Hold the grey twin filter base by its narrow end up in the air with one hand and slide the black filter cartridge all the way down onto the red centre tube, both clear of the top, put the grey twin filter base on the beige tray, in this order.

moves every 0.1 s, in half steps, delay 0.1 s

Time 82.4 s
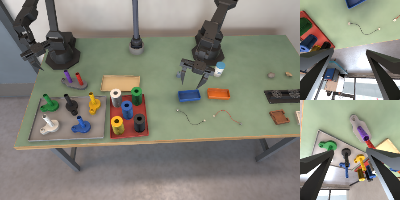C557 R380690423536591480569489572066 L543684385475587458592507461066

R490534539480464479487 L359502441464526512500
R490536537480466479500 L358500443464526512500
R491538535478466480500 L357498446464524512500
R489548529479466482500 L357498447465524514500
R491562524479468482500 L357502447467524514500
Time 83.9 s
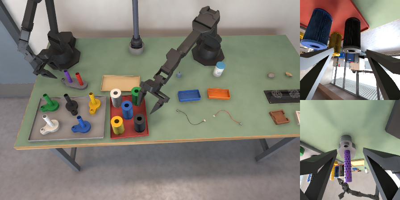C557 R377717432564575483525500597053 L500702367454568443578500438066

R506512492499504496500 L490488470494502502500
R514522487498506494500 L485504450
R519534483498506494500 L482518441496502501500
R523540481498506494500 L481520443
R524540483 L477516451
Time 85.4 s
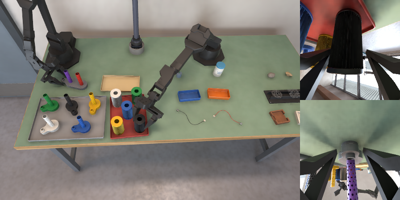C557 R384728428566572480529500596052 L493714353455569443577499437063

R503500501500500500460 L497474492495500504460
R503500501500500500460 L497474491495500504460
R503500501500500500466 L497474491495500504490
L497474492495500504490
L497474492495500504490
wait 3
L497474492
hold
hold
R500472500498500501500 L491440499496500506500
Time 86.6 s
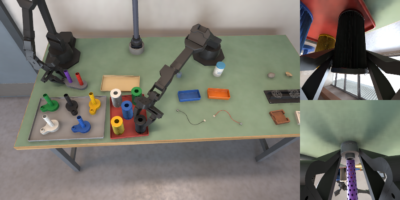C557 R384728428566572480529500596031 L493714353454569443577499436053

R501446497 L486406503494500506500
R512420492496498499500 L486360507492502507500
R526414485492496501500 L482318510489502510500
R560428484492490501500 L481292524487504511500
R590448486492486501500 L480294541487508511500
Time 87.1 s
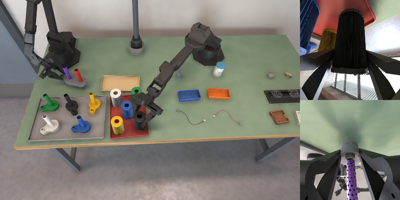C557 R388717428566572480529500596031 L492702355454570445577499436053

R616466488494484500500 L477318567489512510500
R626474486494484500500 L472340590489516510500
R628478486493486498500 L468364610491518510500
R628478486493486498500 L467386619494520506500
R629482487495488498500 L468396623494520506500
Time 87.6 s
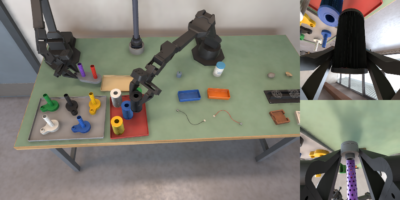C557 R412713428568572487518500598031 L487682371448568448570499429053

R631484487495488498500 L471398624496520506500
R631482487495486498500 L472396628496520506500
R630478485495486498500 L473396630496520506500
R628478484497486497500 L475400631496520506500
R621480484495488498500 L478404628494520506500
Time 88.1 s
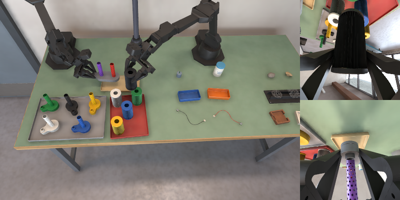C557 R436712427569572494508501600031 L480671395442568456560500420053

R603482486494490496500 L481406629494520506500
R581484489494492496500 L481406629494520506500
R554484490 L481408623494520508500
L484416613494520508500
L489444586
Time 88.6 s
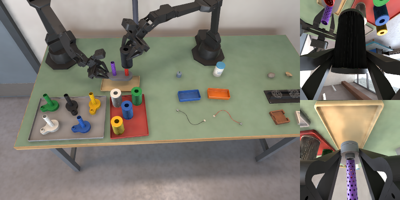C557 R450711427569572497502502600031 L474661419436568464548499412053

L495474559496508508500
L499496534
L502502518496502508500
L506490511
hold
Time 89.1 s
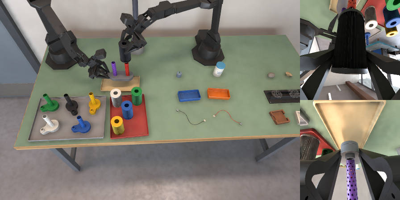C557 R451711427569572497502502600031 L473666427435568467545499410053

hold
hold
hold
R504486492501500497500 L498472501497500503500
R500486494505500496500 L493486498499500498500
R499486496508500497500 L490494497
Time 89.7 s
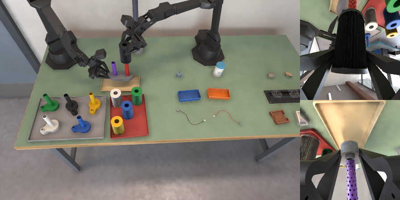C557 R450711427569572499502499600031 L473666427436569467545499411053

R498484494508502497500 L489502498
hold
hold
hold
hold
hold
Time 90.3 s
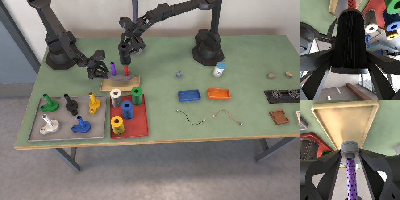C557 R449711428569572501503496600031 L472668426436570467545499410053

hold
hold
R508486491495498498500 L496488501
R508486491494496496500 L496490501
L498494501
L499498503
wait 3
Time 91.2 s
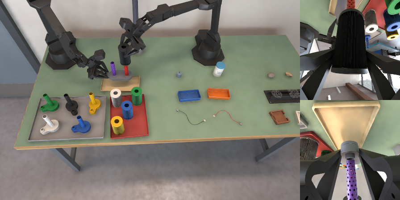C557 R449711428569572502501497600031 L472670426436569467545499411053

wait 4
L501490502499500503500
R506488492499502496500 L501494502
L501496502
L501498502499500503500
R506488492 L501498502
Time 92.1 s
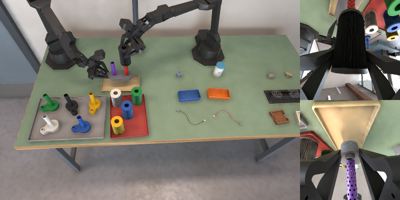C557 R449711427569572501501497600031 L472671427436570467545499410053

L502500499
L502504499
R506488492 L502504499
L502500499
hold
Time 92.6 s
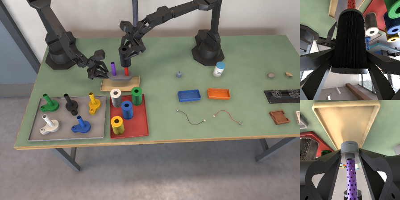C557 R449711427569572501501497600031 L472674427436570467545499410053

hold
hold
hold
L499504498
L499520498
L499534498
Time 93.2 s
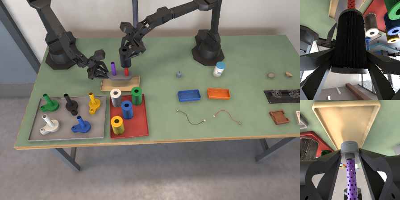C557 R449711427569572501501497600031 L472675427436570467545499410053

L499542498
L501544497
L501546497
L501546497
L501546497
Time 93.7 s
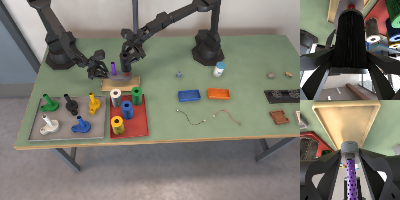C557 R449711427569572501501497600031 L472686427436570467544499410053

L499542498
L499538498
L499524498
L499510498
hold
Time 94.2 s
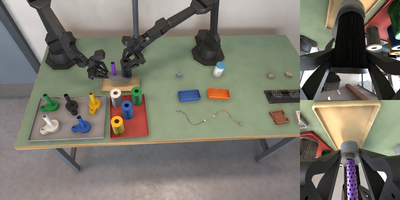C557 R449711427569572501501497600031 L472694427436570467545499411053

hold
hold
L499492498499500503513
hold
hold
L499492498
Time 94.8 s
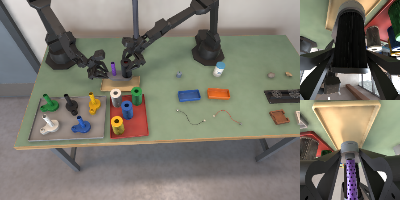C557 R449711427569572501501497600031 L472694427436570467545499411066

L508476504
L523448511498500505500
L541420520
L553392524
R506500494499502498500 L556378527494500508500
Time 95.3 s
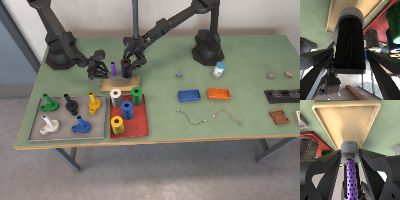C557 R449711427569572501501497600031 L476692429437570468545499411066

R508520497499504498500 L553372526495500510500
R509540497 L549364526
R511554501497506499500 L544360525
R512556498499506498500 L539370522
R510554499 L527382518
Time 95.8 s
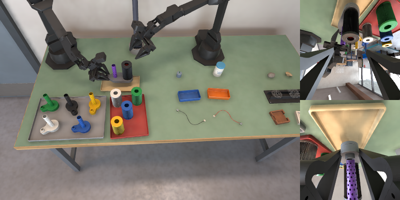C557 R450718427569572500502498600031 L485673433436570467545499411066

R508546497501506497500 L517406513
R505538496 L510430509
R503530497
R501524497502504499500
R501518497
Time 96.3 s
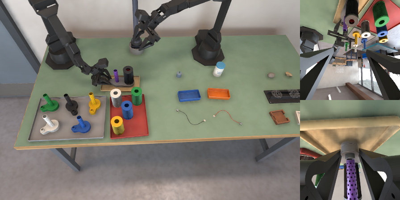C557 R451727427570572499504498600031 L488664435436570467545499411066

hold
hold
R497512503
hold
R497508503501500504512
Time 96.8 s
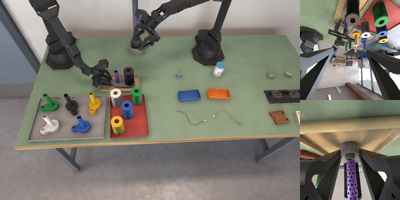C557 R452727426571571498505498600031 L488664435436570467545499411066

R497500503
R499494503501500502513
hold
hold
hold
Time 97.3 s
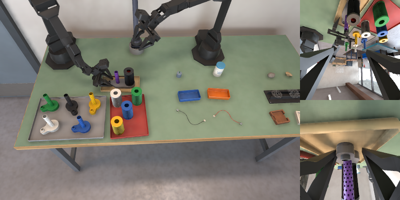C557 R452727427570571499504498600048 L488664435436570467545499411066

R492484494
R481468494499502498500
R470446491499502496500
R463422490494500494500
R461404492494498494518
R462392494
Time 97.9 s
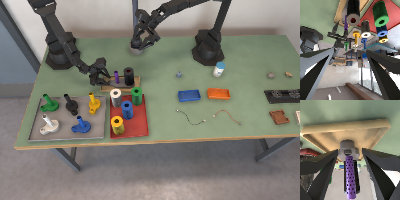C557 R447721426570571498505497600048 L488664435436570467545499411066

R465386497
R474380498
R484386495
R490402495
R494428494
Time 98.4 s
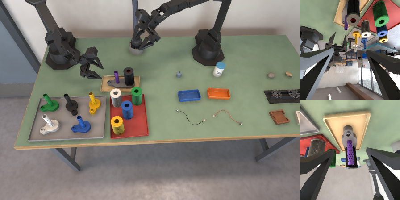C557 R441702427571571499505496600066 L488664435436570467545499411066

hold
R500468494
hold
hold
hold
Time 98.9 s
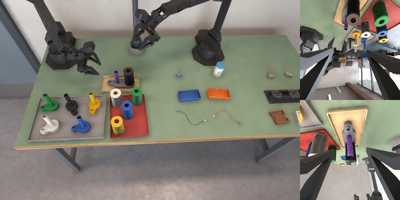C557 R440697427570571500504497600066 L488664435436570467545499411066

hold
hold
hold
hold
hold
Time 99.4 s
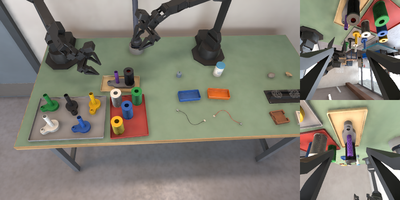C557 R440697427570571500504497600066 L488664435436570467545499411066

hold
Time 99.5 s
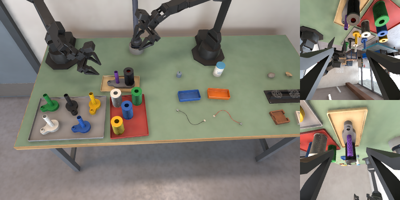C557 R440697427570571500504497600066 L488664435436570467545499411066

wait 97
R502482495
hold
hold
hold
hold
hold
hold
hold
hold
hold
hold
hold
hold
hold
hold
hold
hold
hold
hold
hold
hold
hold
hold
hold
hold
hold
hold
hold
hold
hold
hold
hold
hold
hold
hold
hold
hold
hold
hold
hold
hold
hold
hold
hold
hold
hold
done
